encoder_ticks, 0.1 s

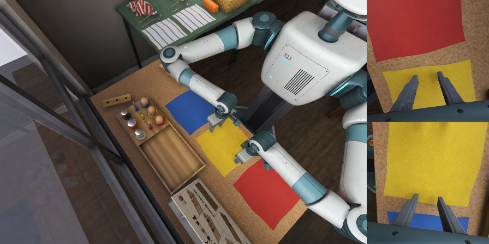R joints 77 30 -89 129 78 -93 15, 430 -89 39, 0 0 -100, 99 -11 0, 50. L joints 80 34 -93 128 -102 89 -2, 449 117 36, 0 0 -100, 99 -10 0, 50. Torso joints 662. Base. Camera 798 84 892, -27 -33 -91, -77 64 -1
2925,2389,1031,3521,2930,992,2220,50,2957,2438,995,3503,891,3059,2027,50,662,0,0,2048

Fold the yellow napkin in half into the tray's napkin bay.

2908,2389,1020,3515,2904,1001,2217,50,2942,2438,987,3498,869,3050,2023,50,663,0,0,2048
